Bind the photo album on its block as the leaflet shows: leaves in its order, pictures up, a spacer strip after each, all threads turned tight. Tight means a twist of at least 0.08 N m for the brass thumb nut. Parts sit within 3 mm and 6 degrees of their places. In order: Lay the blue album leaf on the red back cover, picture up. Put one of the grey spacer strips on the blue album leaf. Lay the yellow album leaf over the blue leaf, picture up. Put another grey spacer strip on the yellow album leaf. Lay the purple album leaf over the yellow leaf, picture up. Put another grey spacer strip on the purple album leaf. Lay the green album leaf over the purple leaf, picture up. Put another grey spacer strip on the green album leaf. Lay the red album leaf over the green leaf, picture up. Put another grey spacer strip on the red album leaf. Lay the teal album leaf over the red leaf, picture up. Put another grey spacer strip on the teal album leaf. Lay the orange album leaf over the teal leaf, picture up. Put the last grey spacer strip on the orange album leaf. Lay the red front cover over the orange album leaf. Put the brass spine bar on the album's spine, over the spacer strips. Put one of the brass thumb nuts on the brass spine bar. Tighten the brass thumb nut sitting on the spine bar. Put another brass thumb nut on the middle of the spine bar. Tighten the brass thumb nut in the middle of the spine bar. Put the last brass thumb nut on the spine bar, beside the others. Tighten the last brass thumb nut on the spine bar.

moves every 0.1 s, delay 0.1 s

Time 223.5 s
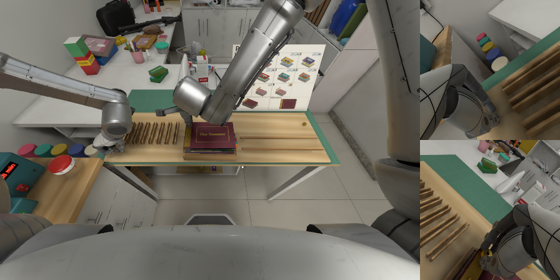C555 R477608346498600499491501600008t516537634i525562635m506561635r489547560e540491320 L403630327500600500600500500000t517458633i518439634m507453579r489456569e373521305 E500555

R500499499t500516494
Rt500515495i498493497m500492496
Rt500515495m500493497
R500499500500499499500t500507498i499497499m500497499
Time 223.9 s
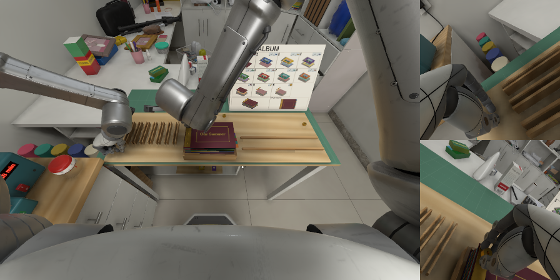C555 R478608346500600500512500599008t517539634i526563635m506562635r489547560e533490317 L403630327500600500600500500000t517458633i518439634m507453579r489456569e373521305 E500555

R500499500500498500500t500501500i500500501m500500501
R500499500500496500500t500499500i500501500m500501500
R500499499500494500500i500501500
R500500499500484500500t500500499i500501499m500501499
